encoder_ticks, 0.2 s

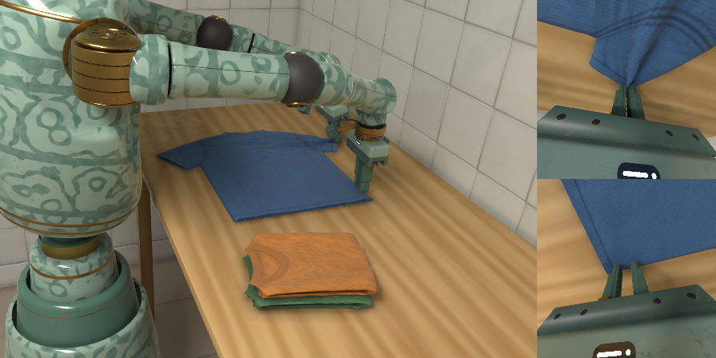R joints 95 4 -119 39 -92 80 -168, 638 -118 25, 1 0 -100, 4 100 0, 17. L joints 85 3 -90 24 96 -71 45, 714 151 16, 30 0 -95, -1 100 0, 4. Torso joints 287. Base. Camera -13 -1089 632, 35 81 -47, 93 -36 7
3131,2097,697,2492,996,2963,131,17,3011,2083,1027,2326,3145,1241,2562,4,287,0,0,2048

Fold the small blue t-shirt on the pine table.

3134,2107,697,2501,995,2962,140,29,3007,2073,1029,2307,3146,1247,2550,6,286,0,0,2048
